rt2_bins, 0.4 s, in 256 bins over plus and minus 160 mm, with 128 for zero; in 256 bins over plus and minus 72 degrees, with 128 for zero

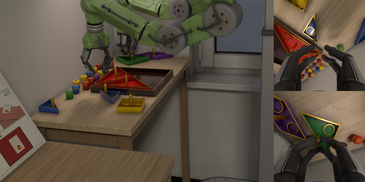R 584 -332 787, 0 0 -100, 34 94 0, 4, tips 19 -12 146, 18 8 145, -18 5 146, -18 -5 146. L 516 132 854, 11 -14 -98, 78 62 0, 24, tips 18 20 147, 18 -20 147, -18 -20 147, -18 20 147. Base. Camera -202 1566 1340, 35 -87 -34, -94 -35 -6

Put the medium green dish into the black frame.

0 119 142 151 128 128 147 255 128 128 128 128 128 128 128 128 128 128 128 128 128 128 128 128 128 128 207 128 128 128 128 128 128 128 128 128 128 128 128 128 128 128
